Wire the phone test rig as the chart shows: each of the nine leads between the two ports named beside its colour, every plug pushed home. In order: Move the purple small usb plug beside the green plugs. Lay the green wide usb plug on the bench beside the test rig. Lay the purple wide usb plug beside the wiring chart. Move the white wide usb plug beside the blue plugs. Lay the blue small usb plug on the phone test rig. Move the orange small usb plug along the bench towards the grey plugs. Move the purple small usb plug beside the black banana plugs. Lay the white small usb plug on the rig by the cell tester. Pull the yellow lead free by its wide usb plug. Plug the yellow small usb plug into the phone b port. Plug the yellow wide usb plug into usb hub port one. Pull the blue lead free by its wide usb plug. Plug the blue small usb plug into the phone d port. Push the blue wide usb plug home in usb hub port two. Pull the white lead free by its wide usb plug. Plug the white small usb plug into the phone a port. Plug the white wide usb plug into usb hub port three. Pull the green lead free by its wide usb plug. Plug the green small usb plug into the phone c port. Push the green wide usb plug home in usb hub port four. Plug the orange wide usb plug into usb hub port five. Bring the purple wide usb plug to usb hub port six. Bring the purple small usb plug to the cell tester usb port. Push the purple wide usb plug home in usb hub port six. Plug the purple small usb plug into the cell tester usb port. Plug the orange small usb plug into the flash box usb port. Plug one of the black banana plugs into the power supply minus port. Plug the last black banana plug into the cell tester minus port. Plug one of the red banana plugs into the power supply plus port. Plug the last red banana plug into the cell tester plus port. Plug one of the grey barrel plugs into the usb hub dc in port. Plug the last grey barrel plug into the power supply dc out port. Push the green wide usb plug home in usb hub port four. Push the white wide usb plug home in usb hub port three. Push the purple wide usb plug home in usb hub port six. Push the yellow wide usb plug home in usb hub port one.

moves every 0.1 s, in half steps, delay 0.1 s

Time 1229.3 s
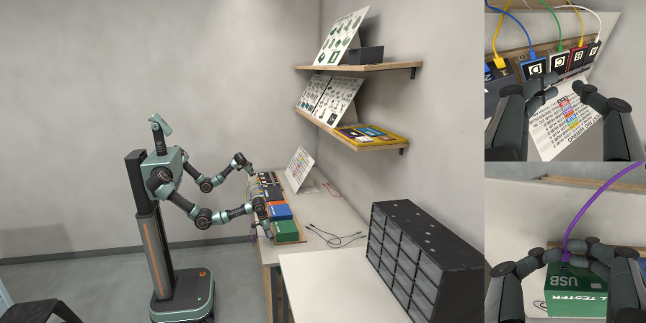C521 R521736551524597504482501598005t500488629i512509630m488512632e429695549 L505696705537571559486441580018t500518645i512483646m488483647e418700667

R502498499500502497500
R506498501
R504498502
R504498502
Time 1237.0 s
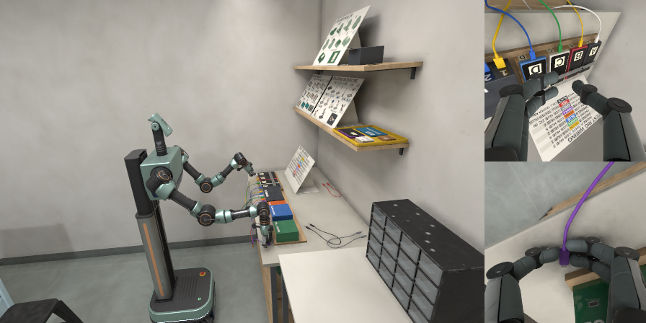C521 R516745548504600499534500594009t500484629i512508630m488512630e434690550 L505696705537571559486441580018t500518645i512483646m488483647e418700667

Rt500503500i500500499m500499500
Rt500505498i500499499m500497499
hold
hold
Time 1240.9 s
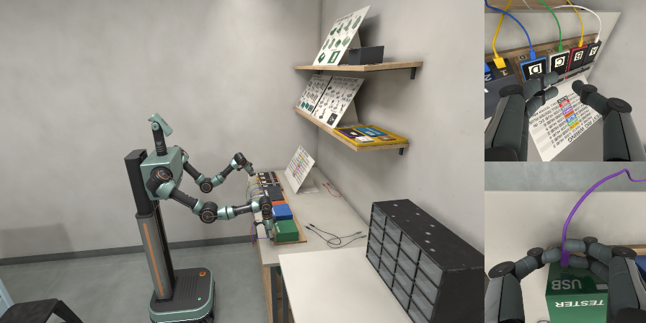C521 R521737551507600505490496599005t500487629i512507630m488511630e437686550 L505696705537571559486441580018t500518645i512483646m488483647e418700667

R498496501500498500500
hold
hold
hold
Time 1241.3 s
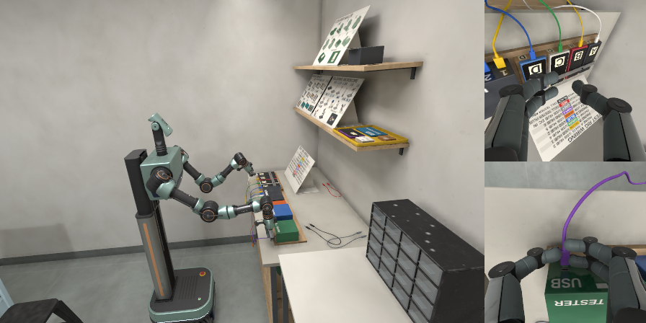C521 R522736551506600505488496599005t500487629i512507630m488511630e438684550 L505696705537571559486441580018t500518645i512483646m488483647e418700667

hold
hold
R497496500
hold
R500494500
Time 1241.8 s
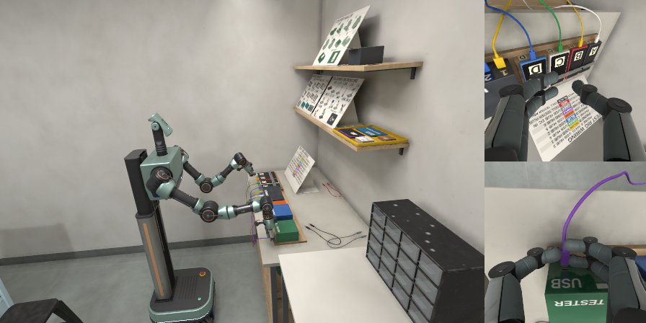C521 R522736551506600505488496599005t500487629i512507630m488511630e438684550 L505696705537571559486441580018t500518645i512483646m488483647e418700667

R501496502
R504496502
R504498502
R504498502
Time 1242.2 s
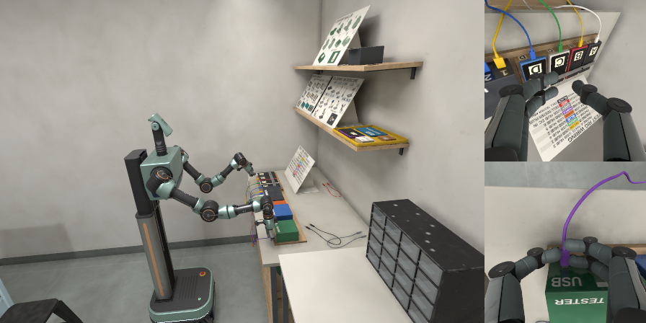C521 R522736551506600505488496599005t500487629i512507631m488511630e439683550 L505696705538571559486441580018t500518645i512483646m488483647e418700667

R504498502
R504496502
R506494501499500498500
hold
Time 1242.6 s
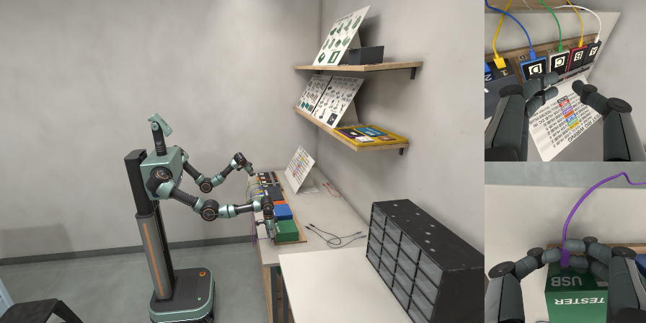C521 R523736551506600505488496599005t500487629i512507631m488511630e439683551 L505696705538571559486441580018t500518645i512483646m488483647e418700667

hold
R506496501t500512493i500491494
hold
hold
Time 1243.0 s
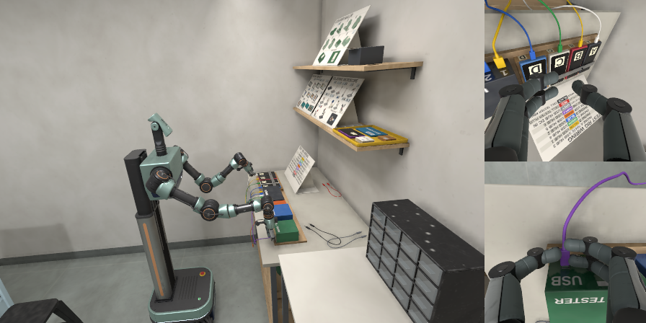C521 R523736551506600504488497599005t500487629i512507631m488511630e440682551 L505696705538571559486441580018t500518645i512483646m488483647e418700667

hold
hold
R501496502
R500496503
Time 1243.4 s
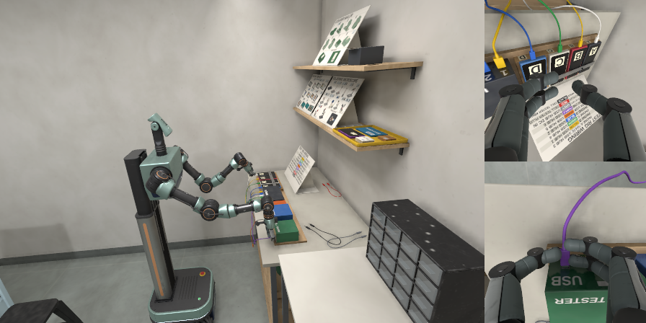C521 R523736551506600504488497599005t500487629i512507631m488511630e440682551 L505696705538571559486441580018t500518645i512483646m488483647e418700667

R498496501500500500500
hold
R498496501
hold
